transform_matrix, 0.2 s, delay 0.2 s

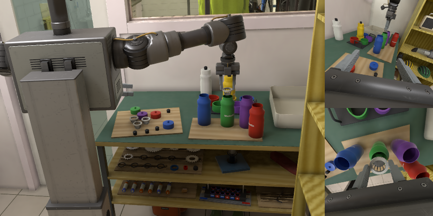R 428 -631 216, 0 0 -100, -11 -99 0, 48. L 399 -157 233, 18 -97 -17, -98 -18 0, 96. Base. Camera -1134 -446 830, 91 8 -41, 6 -100 -7
right matrix: 0.994 -0.111 -0.001 0.428 -0.111 -0.994 -0.003 -0.631 -0.001 0.003 -1.000 0.216; gripper: 0.048
left matrix: 0.031 -0.983 0.178 0.399 -0.172 -0.181 -0.968 -0.157 0.985 0.000 -0.175 0.233; gripper: 0.096
base: 0.000 0.000 0.000

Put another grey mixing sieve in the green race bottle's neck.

right matrix: 0.994 -0.111 0.001 0.431 -0.111 -0.994 0.005 -0.633 0.001 -0.005 -1.000 0.206; gripper: 0.044
left matrix: 0.031 -0.983 0.179 0.399 -0.172 -0.181 -0.968 -0.157 0.985 0.000 -0.175 0.233
